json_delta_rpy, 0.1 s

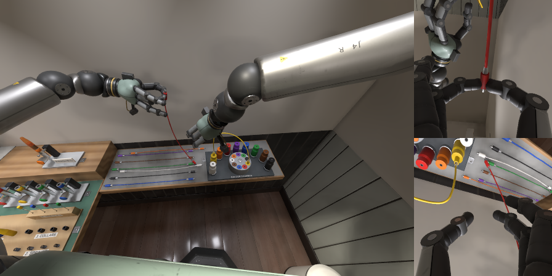R 520 55 1121, 40 33 -85, -64 77 0, 29, tips 0 -24 144, 23 41 146, 0 23 147, -23 42 147. L 567 184 1261, 13 -97 -20, 99 14 -1, 4, tips 0 13 128, 23 -78 145, 0 -9 130, -23 -86 141. Base. Camera 135 7 1513, 69 6 -72, 8 -100 0

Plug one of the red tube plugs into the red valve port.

{"right": {"position": {"x": 1.6, "y": 19.7, "z": -8.0}}, "left": {"position": {"x": -2.6, "y": 16.1, "z": 5.9}, "rotation": {"roll": -2.3, "pitch": -0.3, "yaw": 0.3}, "grip": 0.00, "ring": {"ring_x": 0.0, "ring_y": 2.3, "ring_z": 1.1}}}
